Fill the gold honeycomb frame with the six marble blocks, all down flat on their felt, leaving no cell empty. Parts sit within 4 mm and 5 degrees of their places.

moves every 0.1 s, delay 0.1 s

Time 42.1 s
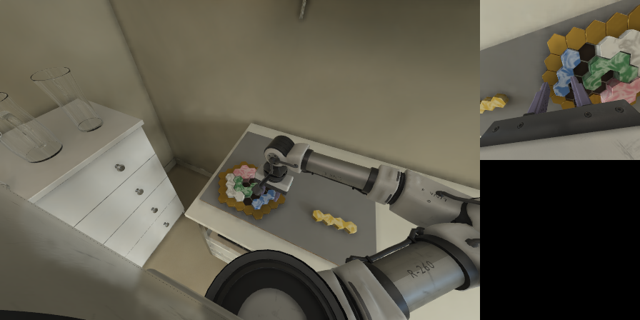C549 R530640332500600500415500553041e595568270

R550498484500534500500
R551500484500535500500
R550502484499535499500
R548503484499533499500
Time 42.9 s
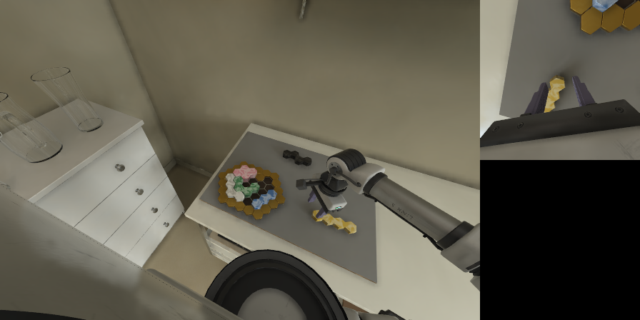C549 R567641319499600500485500599048e596567234

R504506499500501499500
hold
hold
R500500500
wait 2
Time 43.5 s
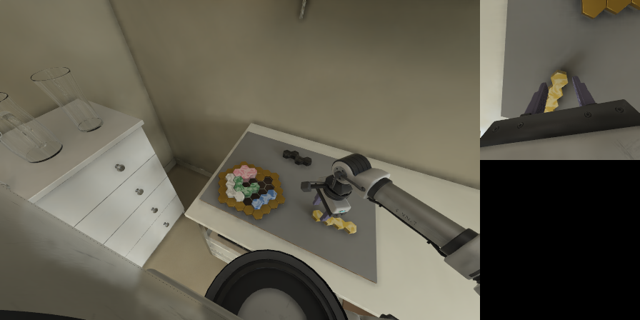C549 R570643318500600500489500599048e596568233

R500507499
R501514499500501500500
R501516499
R501513500
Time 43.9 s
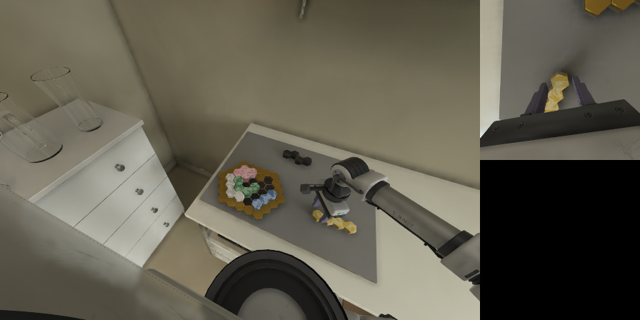C549 R571647318500600500490500599048e596569233

R500509500
R500506500500500500460
R500504500500500500460
R500503500500500500460
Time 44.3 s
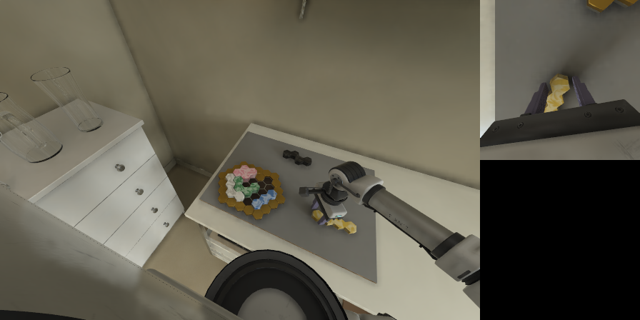C549 R571651318500600500490500599048e596571233

hold
R500500500500500500463
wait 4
R500494500
R499487500e499497499
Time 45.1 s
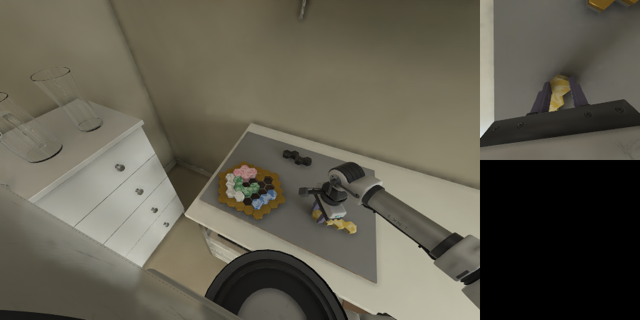C549 R571651318500600500490500599035e596572234

R496476503
R491468507500503500500
R483472513500516500500
R477482517500529499500
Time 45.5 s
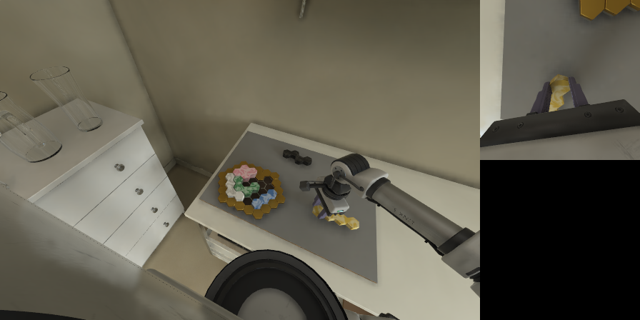C549 R569642319500600500491500600035e596568234

R476490519500537499500
R478494518500539499500
R479497517500540500500
R479498516500540500500
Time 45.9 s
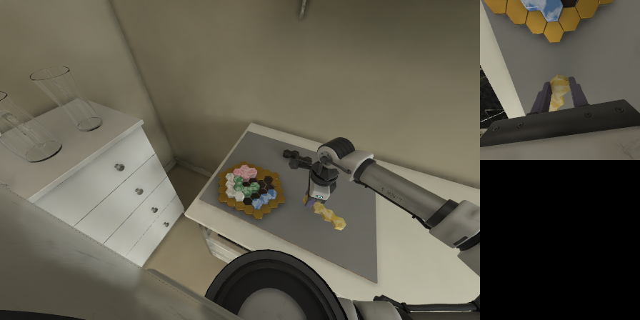C549 R560636326500600500538500592035e597564245

R479499516500540500500
R478500517500539499500
R478500517499539499500
R478500516499539500500
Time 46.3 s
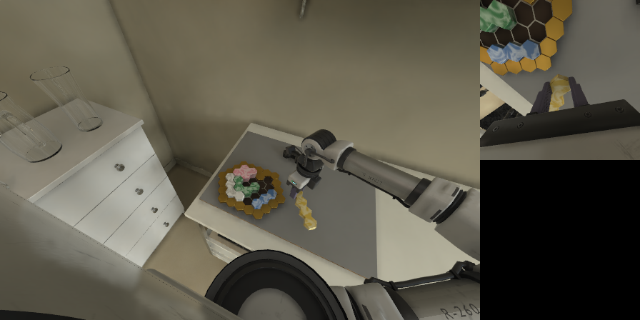C549 R551636333500600500582500557035e596562256

R479500516500540500500e495500527
R479501516500540500500e495502526
R479502516500539500500
R480503515500537500500
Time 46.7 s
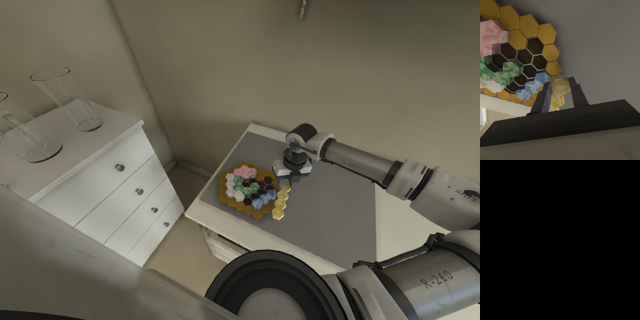C549 R542637340499600500600501504035e594562268

R481505514500531500500
R483507513500524500500
R487508509499515500500
R493508505
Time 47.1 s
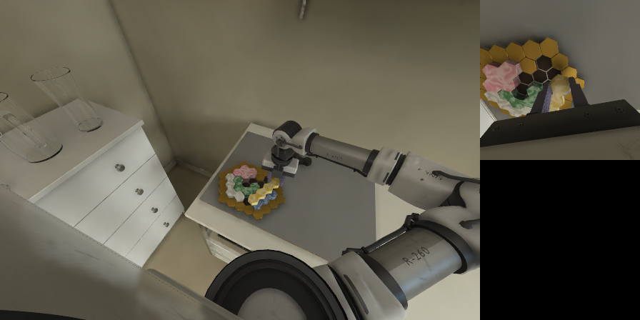C549 R534640346499600500592501460035e591563278

R497505502500502500500
hold
R500499500500500501500
hold
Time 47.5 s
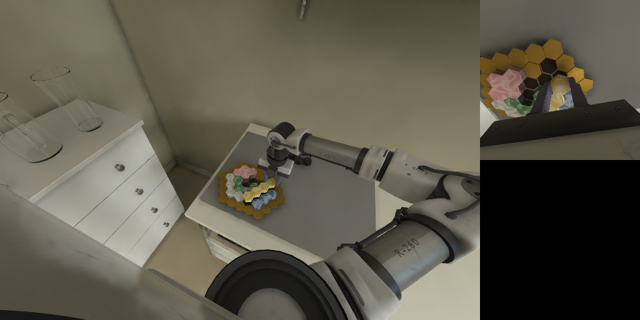C549 R532642348500600500589500455035e590564281

hold
hold
R500501499500500500500
R500503499
R500507499
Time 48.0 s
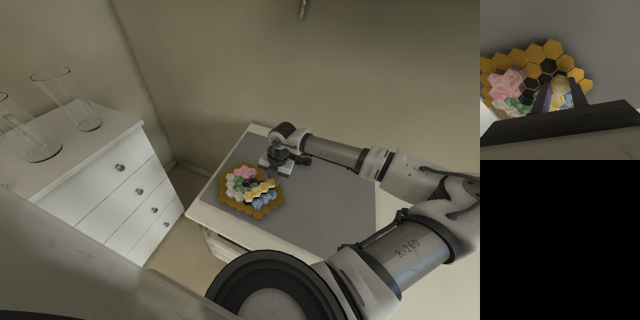C549 R532642348499600500589501455035e590564281

R500511500
R500512500
R500512500
R499509500
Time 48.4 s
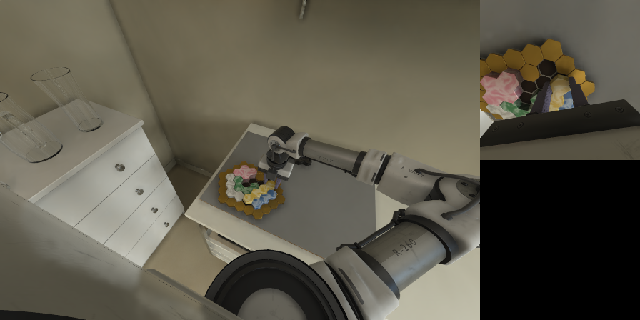C549 R532646348499600500589501455035e590566281

R500505500
R500503499
R500500499500500500500
R500500499
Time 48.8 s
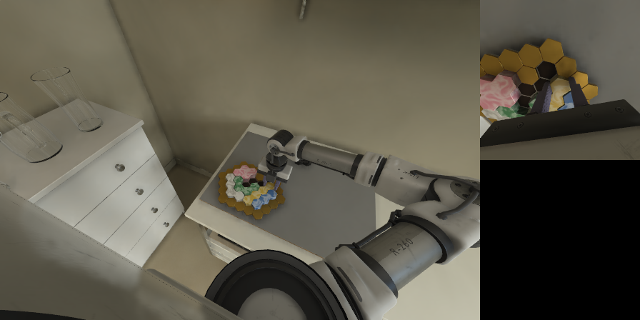C549 R532649348499600500589501455035e590568282

hold
hold
R501500500500500500510
R501500500500500500507
hold
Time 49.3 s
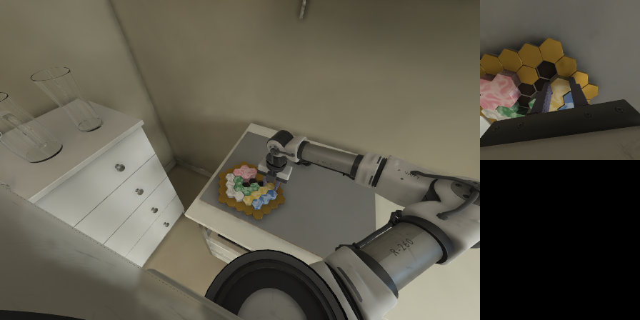C549 R532649348499600501589501455036e590568282

hold
hold
hold
hold
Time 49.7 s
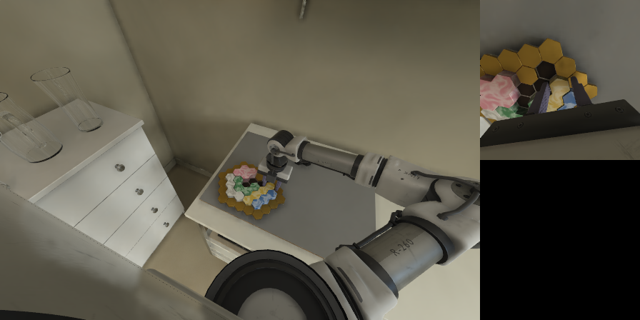C549 R532649348499600500589501455042e590568282

hold
R500489500
R502478501500500500507
R513475509500504500500
R526480519500509500500
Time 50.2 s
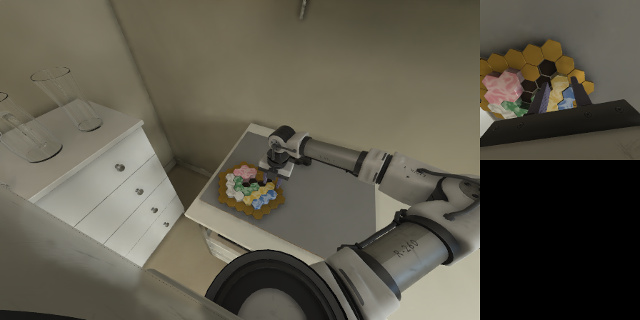C549 R533643348499600500589501455042e590565281

R539488530500517500500
R547494536500523499500
R550498538499526499500
R551500539500526499500
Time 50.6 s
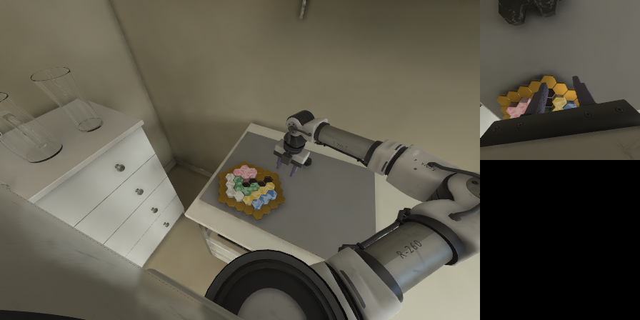C549 R550638360499600500574501433049e590563280

R551502539500526499500
R550503537500526499500
R543506533500521499500
R534509527501515499500
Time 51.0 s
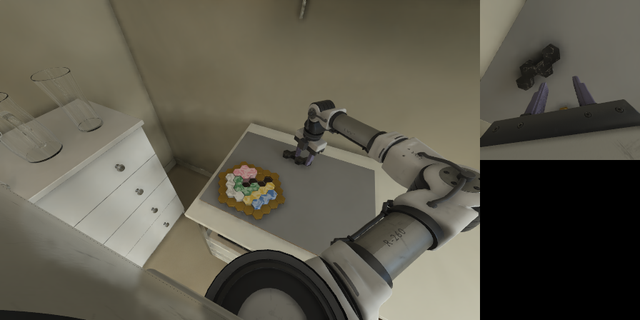C549 R571639375499600500545500411049e588565287

R522511517501509499500
R512511509
R504507504
hold
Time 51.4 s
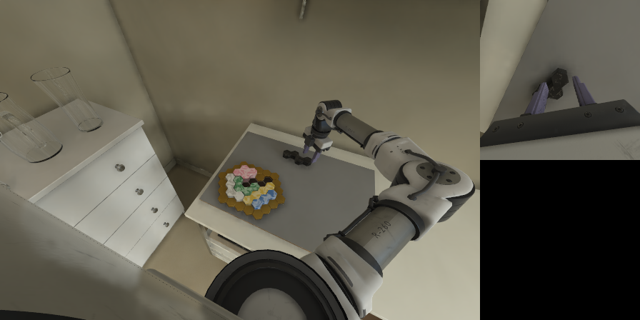C549 R579643382500600500535500406049e585569293

R500500500
hold
hold
R501504499500501500500
R501508499
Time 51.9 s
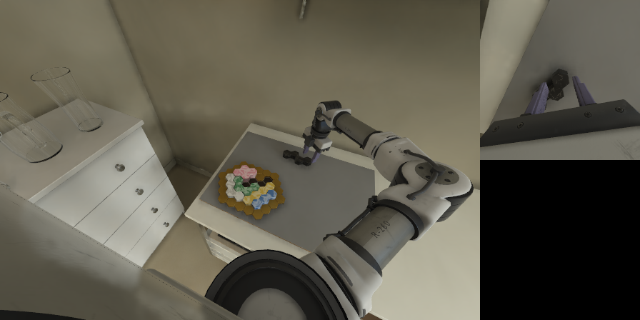C549 R579643382500600500535500406049e585570293

R501512499
R500513500
R500512500
R500509500500500500460
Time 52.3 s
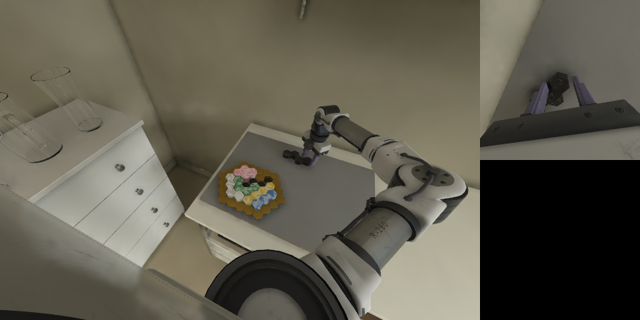C549 R579648381500600500534500406049e585572293

R500505500500500500460
R500502500500500500460
hold
hold
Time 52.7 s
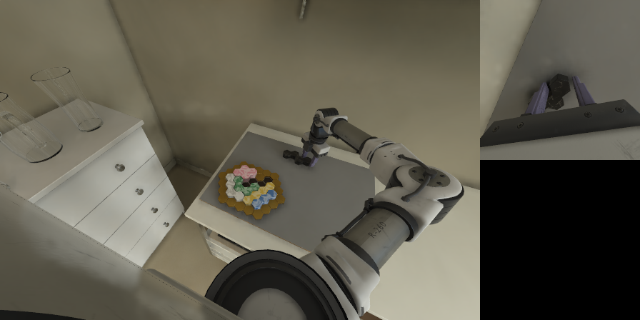C549 R579650382500600500534500406041e585573293

R500500500500500500465
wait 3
R500494500
R498485499
R491472496
